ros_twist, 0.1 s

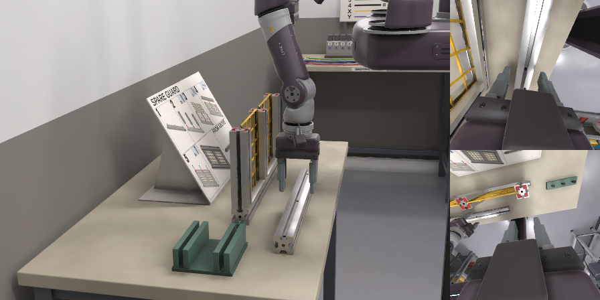R 334 -195 348, 0 0 -100, -1 -100 0, 36. L 264 134 67, 0 0 -100, -100 1 0, 60. Base. Camera 99 1432 537, 24 -93 -28, -97 -24 -3

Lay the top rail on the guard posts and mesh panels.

right_twist: {linear: {x: 0.000, y: 0.000, z: 0.000}, angular: {x: 0.00, y: 0.00, z: 0.00}}
right_gripper: {position: 0.036}
left_twist: {linear: {x: 0.005, y: 0.002, z: -0.108}, angular: {x: 0.00, y: 0.00, z: 0.00}}
left_gripper: {position: 0.060}
cmd_vel: {linear: {x: 0.000, y: 0.000}, angular: {z: 0.00}}
